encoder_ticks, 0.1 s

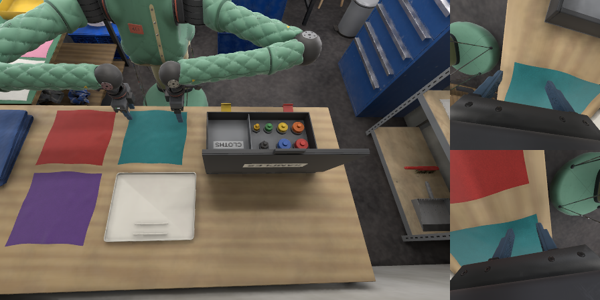R joints 96 38 -91 130 95 -89 2, 543 -46 37, 0 0 -100, -100 0 0, 46. L joints 102 54 -95 134 98 -89 -10, 546 176 57, -1 0 -100, 100 1 -1, 89. Torso joints 441. Base. Camera 1092 320 825, -42 5 -91, 2 100 4
3141,2481,1009,3532,3127,1039,2073,46,3207,2663,965,3572,3161,1041,1933,89,441,0,0,2048

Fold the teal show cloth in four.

3130,2481,1001,3533,3110,1045,2074,46,3180,2666,953,3578,3125,1060,1936,85,441,0,0,2048
